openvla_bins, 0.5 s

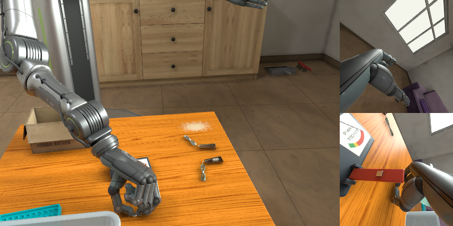R -80 238 700, -4 100 -3, 100 4 -8, 0, tips 20 43 128, 22 67 129, 8 52 78, -11 49 70, -26 49 63. L 346 -499 1302, 17 53 -83, -98 2 -19, 114, tips 18 13 147, 25 -124 148, 5 -124 149, -15 -125 145, -33 -123 122. Camera 546, -1 -88 -48

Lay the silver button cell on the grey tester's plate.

126 102 117 128 118 122 0 128 128 128 128 127 128 128 128 126 127 129 126 128 129 126 128 128 128 128 128 128 255 128 128 128 128 128 128 128 128 128 128 128 128 128 128 128
